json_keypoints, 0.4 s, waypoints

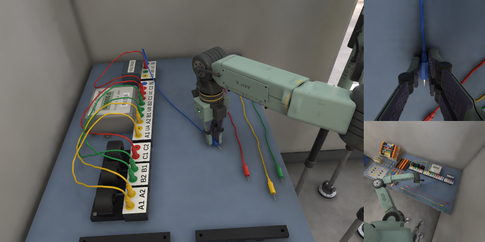R 638 -131 19, -1 7 -100, -99 -12 0, 12. Base. Camera 924 365 617, -26 -69 -68, -91 41 -6
{"arm": {"points": [638.3, -139.7, 138.8, 653.3, -129.4, 19.1, 621.9, -133.2, 19.0]}, "base": [0.0, 0.0, 0.000]}

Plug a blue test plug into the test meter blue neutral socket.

{"arm": {"points": [687.0, -105.1, 218.7, 659.6, -132.0, 104.6, 640.8, -133.9, 111.3]}, "base": [-0.1, 0.2, 0.000]}
